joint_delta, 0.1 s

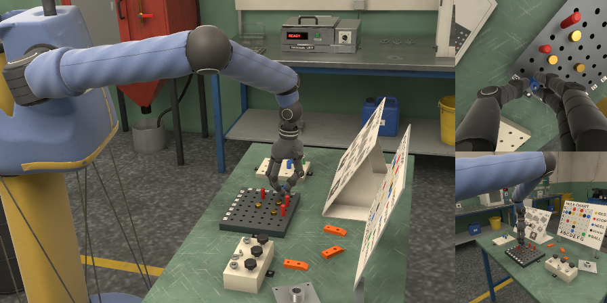R joints 103 15 -122 91 -66 16 -45, 783 -45 58, -9 -6 -99, -87 -48 11, 4, tips 0 -13 176, 15 14 178, -15 13 178. Torso joints 748. Base. Camera 871 -1678 945, -15 90 -42, 99 14 -6

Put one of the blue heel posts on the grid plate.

R495499499494501503495496t500506498i500495499m500494498 B500500500
